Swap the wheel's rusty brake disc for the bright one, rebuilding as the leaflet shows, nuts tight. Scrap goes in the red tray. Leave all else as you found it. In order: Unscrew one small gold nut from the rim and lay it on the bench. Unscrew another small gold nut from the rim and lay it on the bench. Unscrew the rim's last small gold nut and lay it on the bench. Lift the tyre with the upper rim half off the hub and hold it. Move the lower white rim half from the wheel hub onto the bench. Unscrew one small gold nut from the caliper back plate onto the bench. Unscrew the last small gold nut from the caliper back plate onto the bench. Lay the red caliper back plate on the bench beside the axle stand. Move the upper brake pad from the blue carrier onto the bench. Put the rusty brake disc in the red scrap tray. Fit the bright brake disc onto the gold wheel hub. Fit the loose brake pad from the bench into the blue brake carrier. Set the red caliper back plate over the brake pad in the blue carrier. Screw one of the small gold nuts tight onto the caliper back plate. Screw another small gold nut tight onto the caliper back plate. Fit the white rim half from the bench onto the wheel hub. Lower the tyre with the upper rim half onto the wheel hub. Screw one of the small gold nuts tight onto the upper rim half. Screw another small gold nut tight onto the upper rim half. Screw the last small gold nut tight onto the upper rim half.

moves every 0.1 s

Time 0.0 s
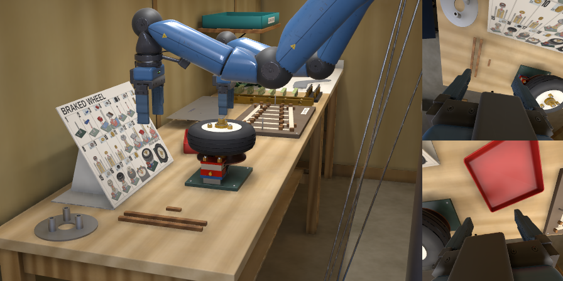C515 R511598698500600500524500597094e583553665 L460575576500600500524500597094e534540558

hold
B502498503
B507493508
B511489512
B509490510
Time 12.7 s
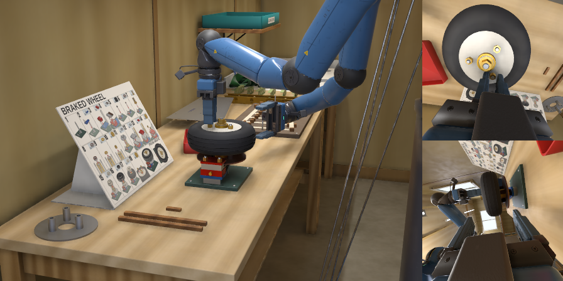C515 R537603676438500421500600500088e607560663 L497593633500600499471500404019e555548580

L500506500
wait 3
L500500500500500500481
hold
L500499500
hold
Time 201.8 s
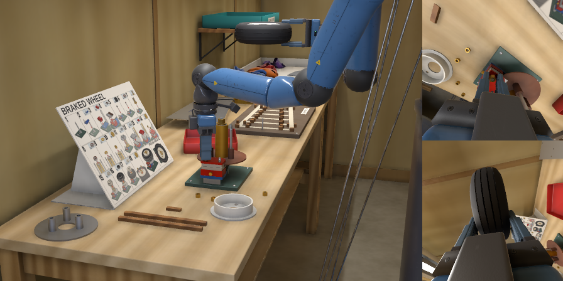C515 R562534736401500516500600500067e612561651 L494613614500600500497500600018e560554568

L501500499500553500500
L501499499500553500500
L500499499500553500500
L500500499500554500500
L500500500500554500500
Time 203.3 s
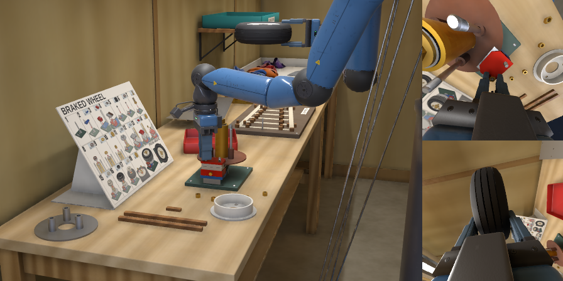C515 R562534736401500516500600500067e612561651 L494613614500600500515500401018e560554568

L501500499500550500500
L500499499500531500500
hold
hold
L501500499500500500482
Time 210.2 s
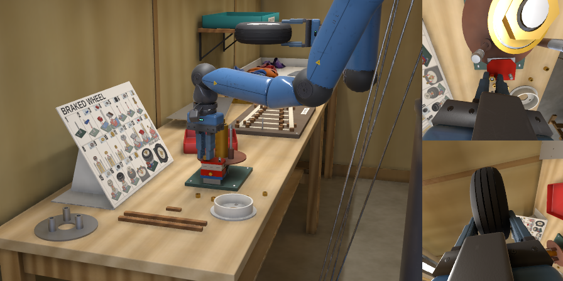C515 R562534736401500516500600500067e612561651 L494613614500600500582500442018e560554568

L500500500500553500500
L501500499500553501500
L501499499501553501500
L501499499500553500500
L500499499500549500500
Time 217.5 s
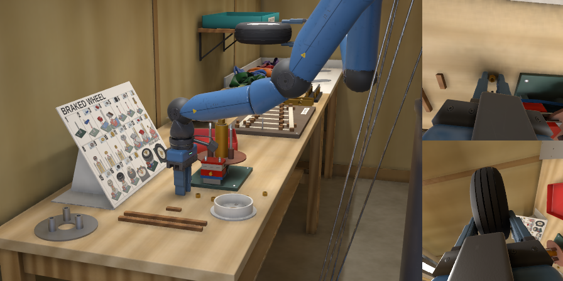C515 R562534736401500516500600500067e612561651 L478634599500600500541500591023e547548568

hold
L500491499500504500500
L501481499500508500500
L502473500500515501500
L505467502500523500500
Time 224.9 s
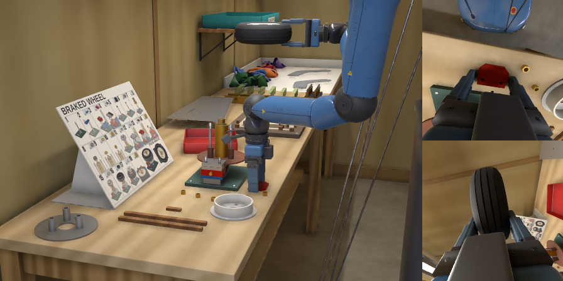C515 R562534736401500516500600500067e612561651 L531635613502600499470500405078e583560555

L500489499500496500500
L500479499500491500500
L498470499500483500500
L496464500500475500496
L490459500500466500500
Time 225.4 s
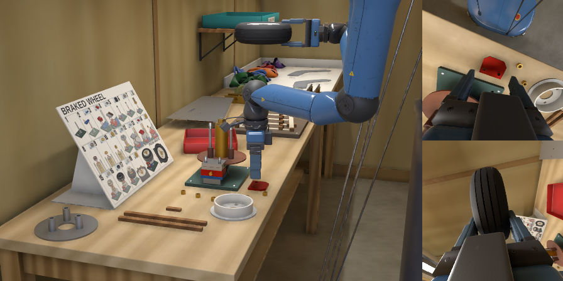C515 R562534736401500516500600500067e612561651 L530623613502600500494500400078e583560554

L483458500500458501500
L473464500500454501500
L465474500499453500500
L459485500499455500500
L457494500499459501500
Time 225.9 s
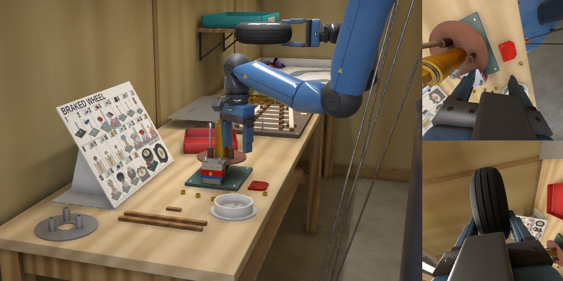C515 R562534736401500516500600500067e612561651 L514606613501600501571500429074e574558561

L463499500500465501500
L472500500500471501500
L482502499500480500500
L489504499500488500500
L495503499
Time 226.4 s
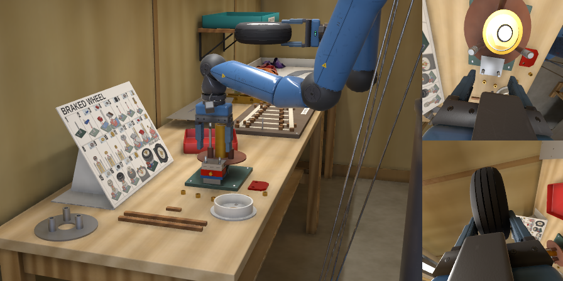C515 R562534736401500516500600500067e612561651 L500607614501600500595500470074e564555566

L498500500500499501500
hold
L501500499
hold
hold
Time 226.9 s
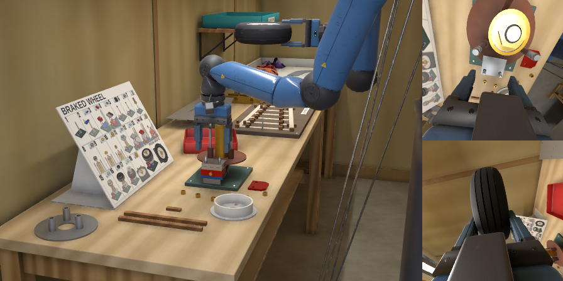C515 R562534736401500516500600500067e612561651 L499607614500600500596500471074e564555566

hold
L501507499
L501516499
L501520499
L501519499
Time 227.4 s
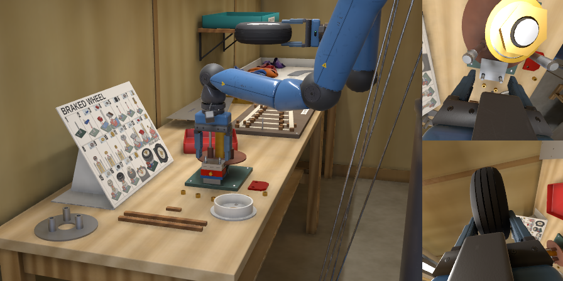C515 R562534736401500516500600500067e612561651 L500614614500600500596500471074e564555566

L501515499
L500510499
L500505499
hold
hold
L501499500500500500460
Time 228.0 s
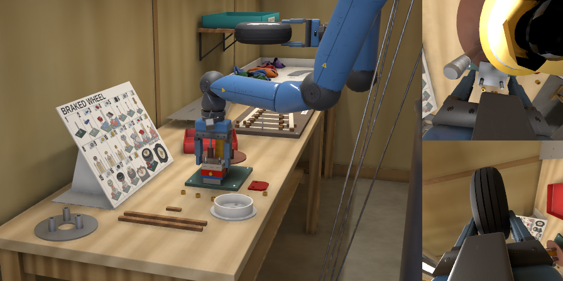C515 R562534736401500516500600500067e612561651 L500618614500600500596500471074e564555566

L501499500500500500460
L500499499500500500460
hold
hold
L501499499500500500460
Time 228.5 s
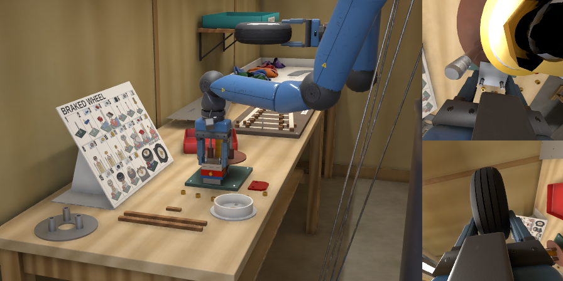C515 R562534736401500516500600500067e612561651 L500618614500600500596500471060e564555566

L501499499500500500490
L501499500500500500490
L501499500500500500490
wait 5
L501491499
L500481499
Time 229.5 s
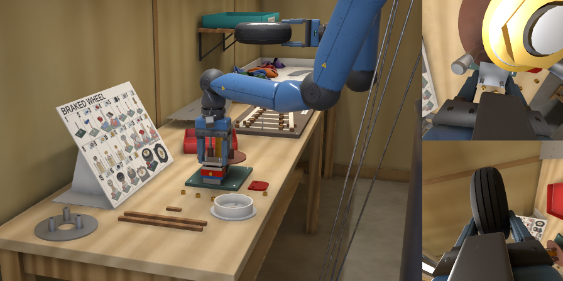C515 R562534736401500516500600500067e612561651 L500616614500600500596500471060e564555566

L499476497
L496475494
L487481484
L477490474499500500500
L469498467498500501500
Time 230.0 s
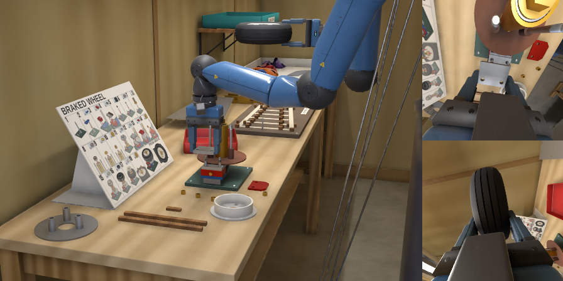C515 R562534736401500516500600500067e612561651 L492607606500600499596500471060e562555565

L466505463
L466512463498500501500
L469520465498500501500
L474528471498500501500
L481533478
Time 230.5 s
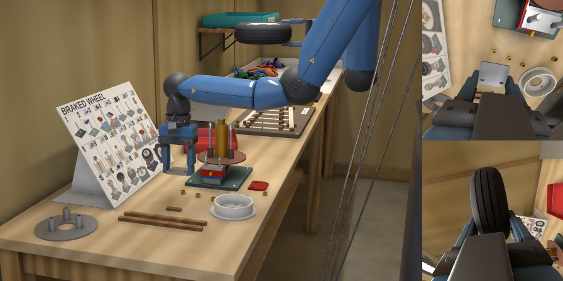C515 R562534736401500516500600500067e612561651 L475618588499600496596499471060e551551563

L488534486499500501500
L493531492
L498525496499501501500
L500519499
L501514500
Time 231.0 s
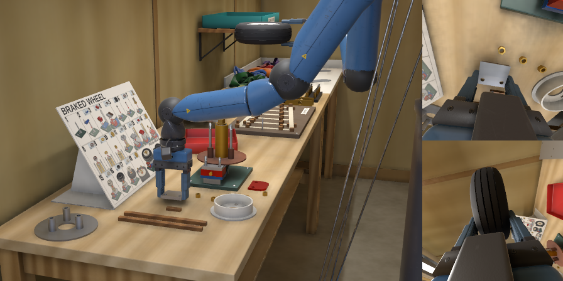C515 R562534736401500516500600500067e612561651 L472632585498600494595500470060e545548563

L501509500
L501505500
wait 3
L501499499500500500514
hold
hold
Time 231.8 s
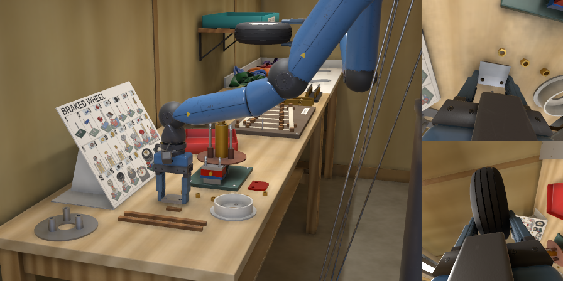C515 R562534736401500516500600500067e612561651 L472634585498600494595500470060e544548564

hold
hold
L500500499
hold
hold
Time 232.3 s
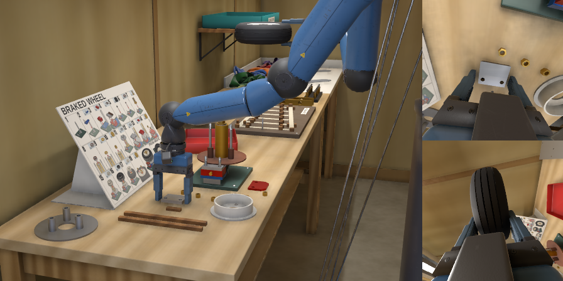C515 R562534736401500516500600500067e612561651 L472634585498600494595500470074e544547564

hold
L501491500501499500500
L501481501502499500500
L503473502505499499500
L506468505507499498500
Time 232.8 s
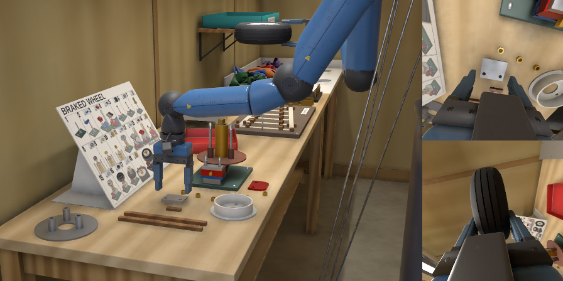C515 R562535736401500516500600500067e612561651 L473625586499600499596501471074e547549562

L511464512508499497500
L516462519510498497518
L523466528514497496500
L529472535517497495500
L533478539518497495500
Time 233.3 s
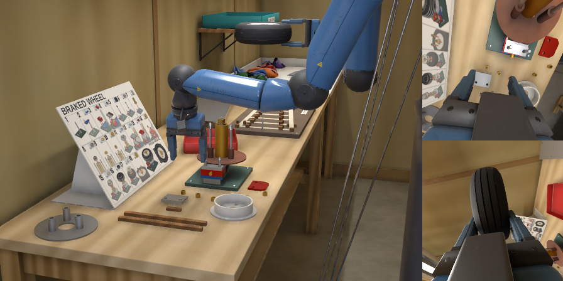C515 R562535736401500516500600500067e612561651 L484608600505597523597501476082e556554560

L534485541518497495500
L532491539516498496500
L529494535514498497500
L525497530511498497500
L521499524509498498500
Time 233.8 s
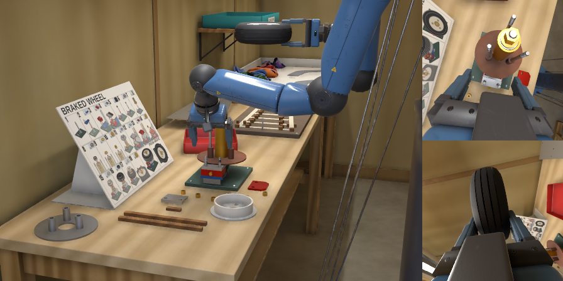C515 R562534736401500516500600500067e612561651 L500604619509588547598500480092e566557559

L516499518507499499500
L511500512505499499500
L505500506
L502500501
hold
hold
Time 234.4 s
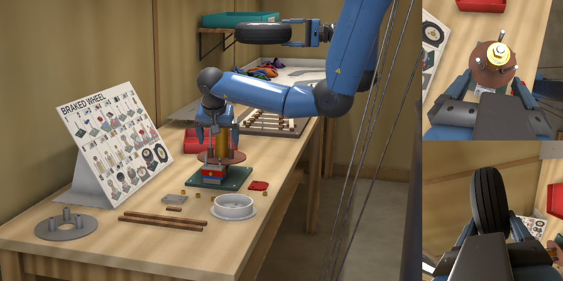C515 R562534736401500516500600500067e612561651 L504604624510585552598500481092e570558558

hold
L502508504
L503517510
L504520512
L503519512
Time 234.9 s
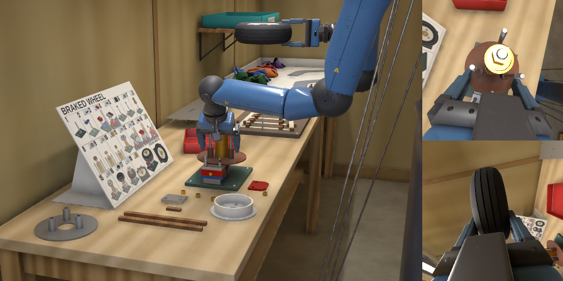C515 R562534736401500516500600500067e612561651 L505611629510585552598500481092e570558559

L502516510
L502512506
L502506502
L501501500
hold
L500499499500501500460
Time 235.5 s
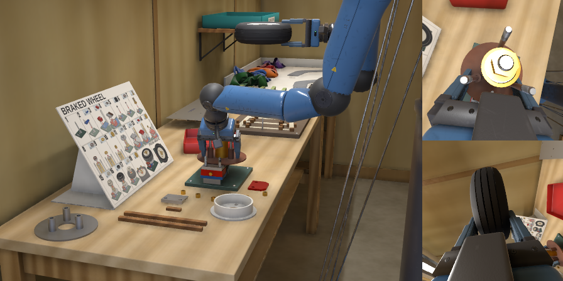C515 R562534736401500516500600500067e612561651 L506616631510585552598500481092e569558560

L500499499500501500460
L500500499500500500460
L501500499
L501499499500500500460
L501499499500500500490
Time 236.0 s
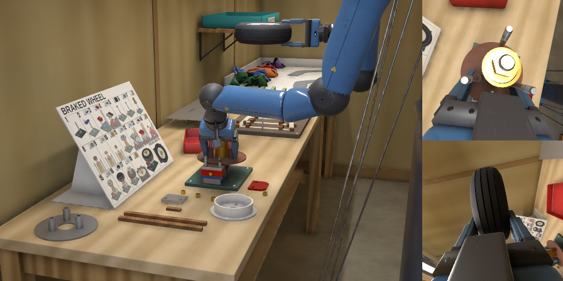C515 R562534736401500516500600500067e612561651 L505616631510585552598500481080e568557560

L501499499500500500490
L501499499500500500490
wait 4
L501490499
L501481499
L500474500501500500500
L500472499
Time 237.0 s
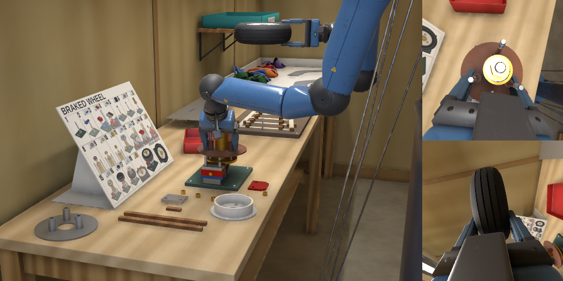C515 R561535736401500516500600500067e612561651 L506608631510585551598500481080e569558560

L501470499
L501471499
L500472499
L500473499
L501472499
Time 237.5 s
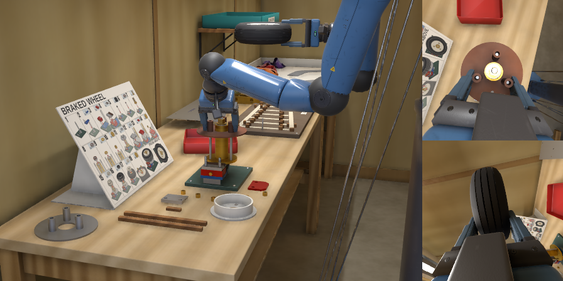C515 R562535736401500516500600500067e612561651 L506594631510585551598500481080e568557561

L501472499
L501470500501499500500
L501468501501497500500
L500464505501495500500
L500459510501494500500
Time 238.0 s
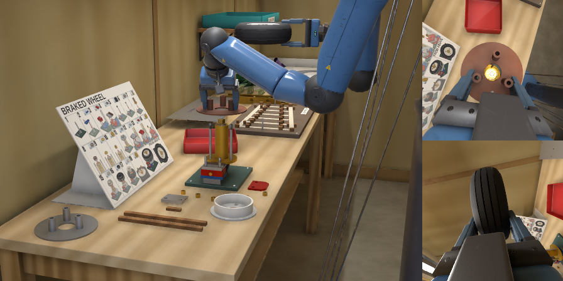C515 R562534736401500516500600500067e612561651 L505577633507585552599500487080e565556563

L499457519501493500500
L499459529501492500500
L498465538501489500500
L497472543501487500500
L497480547501487500500
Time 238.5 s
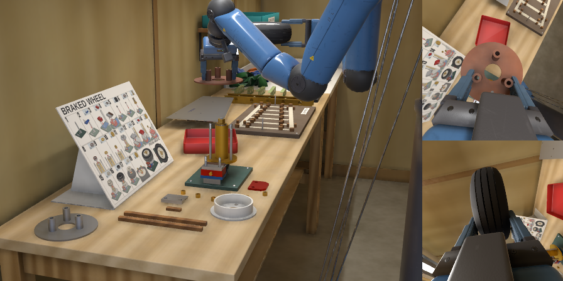C515 R562535736401500516500600500067e612561651 L504559652497585552600500507080e558551574

L497485549501488500500
L496490550501488501500
L496493550502489501500
L496496550502490500500
L496497550501491500500
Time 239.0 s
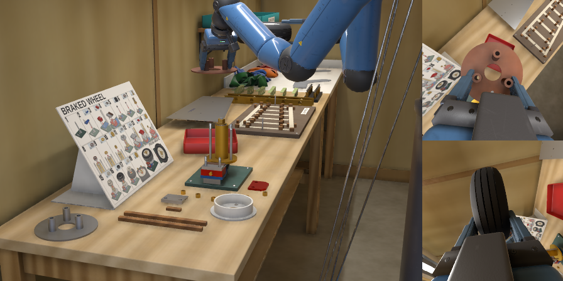C515 R562535736401500516500600500067e612561651 L502557681486585551596500528080e555542592

L496497550501491501500
L496496548501490501500
L496497544501491501500
L497497538501493501500
L497497531501494500500
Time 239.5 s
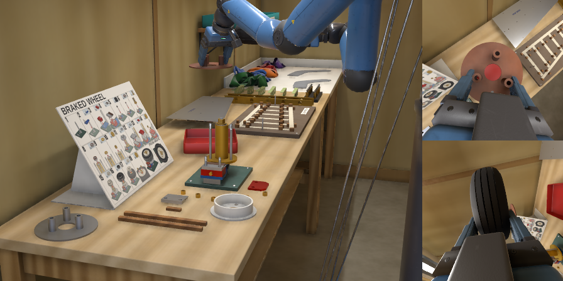C515 R562535736401500516500600500067e612561651 L500557706477585547590500543080e553527609

L498496525501495500500
L498496516501497501500
L499497510501498501500
hold
L500496500
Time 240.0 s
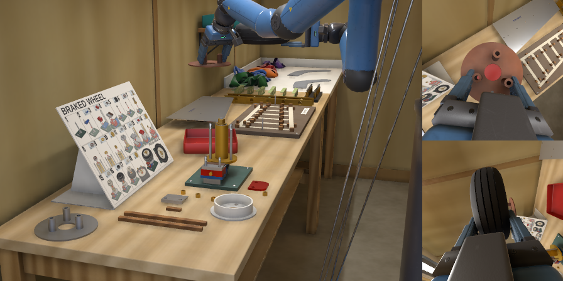C515 R562535736401500516500600500067e612561651 L499556714475585546588500548080e552518616

hold
L501497498
hold
hold
R501497498 L501498498
R501501498e500504501 L501501498e500506499
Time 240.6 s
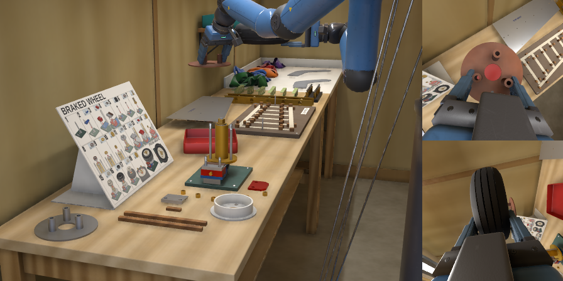C515 R562535736401500516500600500067e612561651 L499557714475585546588500547080e552518616

R501506498e500510502 L501506498e500511499
R501510498e500515502 L501511498e500516499
R501514498e500518501 L501515499e500520499
R501518498e500521500 L501519499e501522499
R501522498e500521499 L501523499e501524499
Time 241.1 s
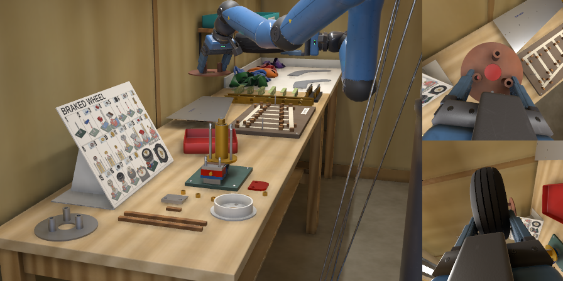C515 R561543736401500516500600500067e612569651 L499566714475585546588500547080e552526616

R501522498e500521499 L501523498e501524499
R501521498e500521500 L501521498e501523499
R501518498e500521501 L501518498502500501500e500522499
R501515498e500520501 L501516498e500521499
R501515498e500519501 L501516498e500520500
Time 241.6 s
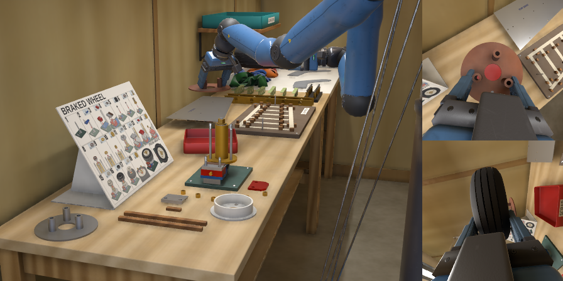C515 R561557736401500516500600500067e612581650 L499579714475585547588500547080e552539616

R501515498e500520501 L501515499e500519501
R501516498e500521501 L501517499e500520501
R502516498e500521501 L501516498e500520500
R502517498e500520501 L502517498e500520500
R501516498e500520501 L501516498e500519500
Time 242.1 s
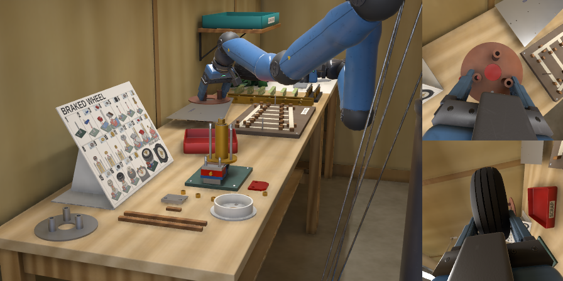C515 R562568736401500516500600500067e611592650 L499590714475584547588500547080e552550616

R501514498e500520501 L501515498e500519501
R501515498e500520501 L501516499e500519500
R501517498e500520501 L501517499e500520500
R501517499e500520501 L501517498e500520500
R501515499e500520501 L501516498e500519500
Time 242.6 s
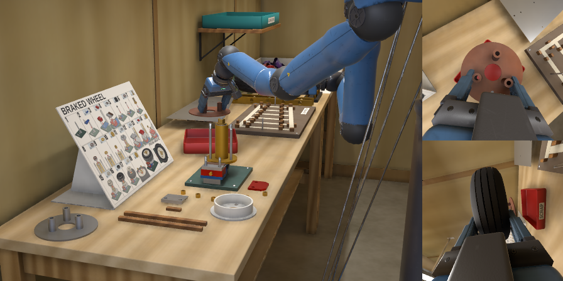C515 R562579736401500516500600500067e612603650 L499600714475584547588500547080e552561616

R501514498e500520501 L502516498e500519500
R501515498e500520501 L502515499e500519501
R501516498e500520501 L501516499e500519501
R501516498e500520501 L501516499e500519500
R501515498e500520501 L501516498e500520500
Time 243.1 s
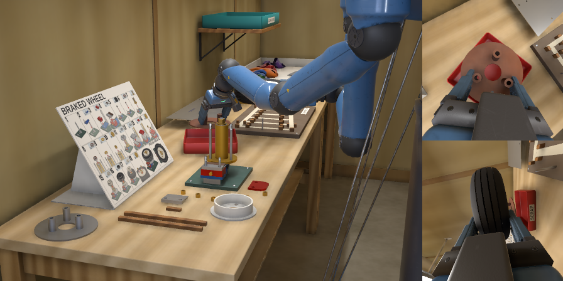C515 R562589736401500516500600500067e612613650 L499611714475584547588500547080e552571616

R501512498e500520502 L501513498e500519500
R501507498e500518503 L501508498e499517501
R501502499e500511502 L501502499e499509501
hold
R501497498
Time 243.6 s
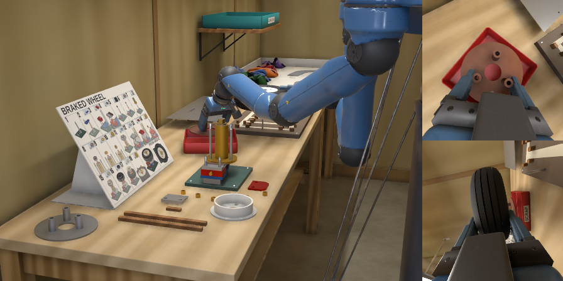C515 R562594736401500516500600500067e612621651 L499616714475584547588500547080e552578616

L501498498
hold
hold
hold
hold
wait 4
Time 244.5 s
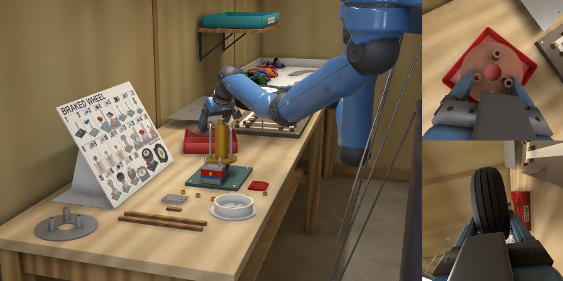C515 R562594736401500516500600500067e612620651 L499616714475584547588500547080e552578616

L502505499
L502513500
L502517500
L501516499
L501516498
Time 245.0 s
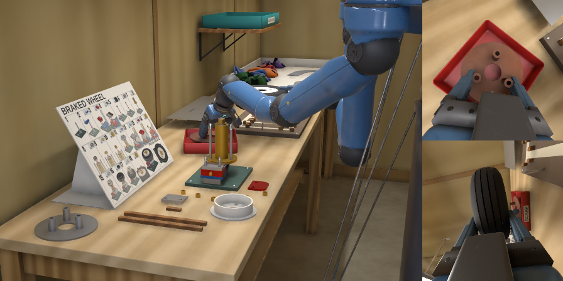C515 R562595736401500516500600500067e612620651 L499624714475584547588500547080e552579616

L501514498
L501511499
L501507499
hold
hold
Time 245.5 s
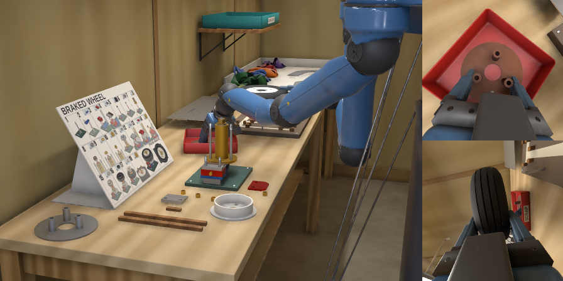C515 R562594736401500516500600500067e612620651 L499630714475584547588500547080e552579616

hold
L501500499500500500512
hold
hold
hold
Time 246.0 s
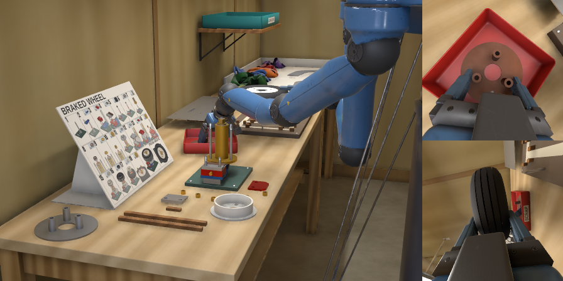C515 R562594736401500516500600500067e612620651 L499631714475585547588500547092e552579616

hold
hold
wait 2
L502491496
L504483493
L505478490
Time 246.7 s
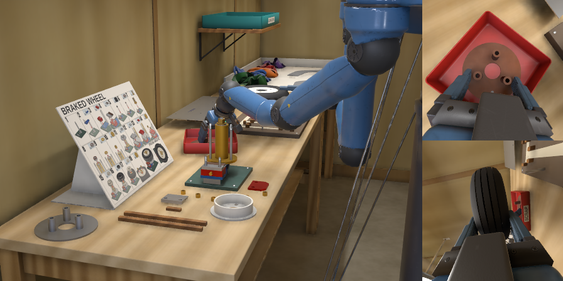C515 R562595736401500516500600500067e612620651 L500627713475584547588500547092e553581614

L505475490500499500500
L503472493500497500500
L501468495500496500500
L498461494500494500500
L496456491500492500500
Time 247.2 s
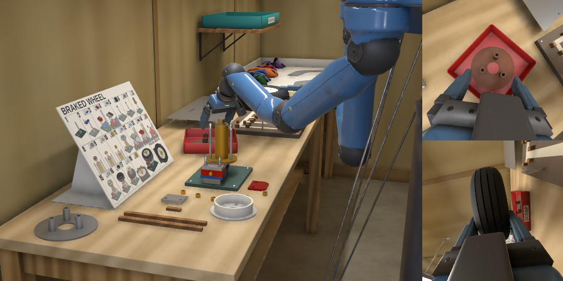C515 R562594736401500516500600500067e612620651 L501611709472584546585500553092e554582614

L494453484500490500500
L490454476500488500500
L486459467500486500500
L483466460499484500500
L481476454499484500500
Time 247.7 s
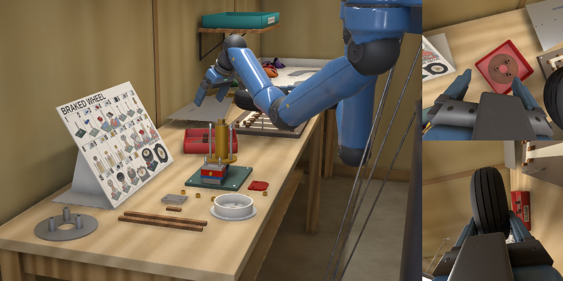C515 R562594736401500516500600500067e612620651 L494588695462584538570500572092e551581614

L479484451500485500500
L478492448500486500500
L478498447499486499500
L478500447499487500500
L478500448500487500500
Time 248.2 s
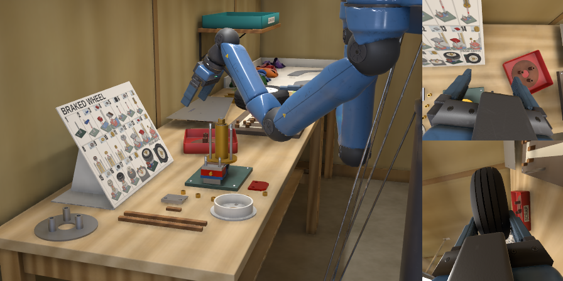C515 R562594735401500516500600500067e612620651 L482583667453585526549500587092e546587605

L479500448500487500500
L478500447500486500500
L478500448500486501500
L478500449500486501500
L477500448501486502500
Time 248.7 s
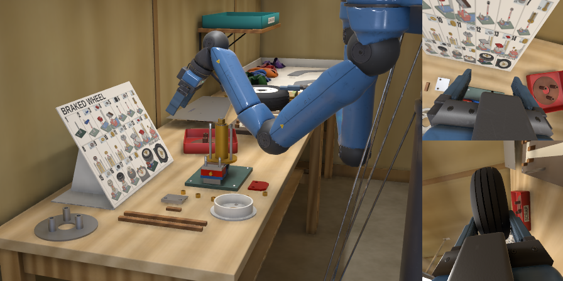C515 R562594735401500516500600500067e612620651 L470584639448584514525499597092e541592593

L477499449501485503500
L477499449501485502500
L477499449500485502500
L476499449500485501500
L476499449500485500500
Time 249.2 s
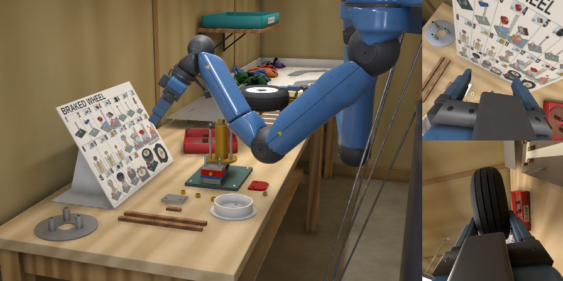C515 R562594735401500516500600500067e612620651 L457583612443582500497498600092e535595583

L476499450500487499500
L476500451499490498500
L475500451499491497500
L475500452499491497500
L473499453500490498500
